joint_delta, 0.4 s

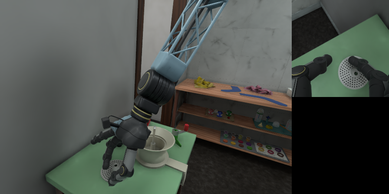R joints -14 42 26 118 54 6 -13, 546 459 860, 8 48 -87, 99 -16 1, 38, tips 0 -32 176, 30 124 157, 0 29 179, -30 124 157. Torso joints 507. Base. Camera 220 613 1216, 73 -60 -33, -62 -78 6

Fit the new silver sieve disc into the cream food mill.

R371479312429341677566500t500500500i500499500m500500500r500500500 B500500500
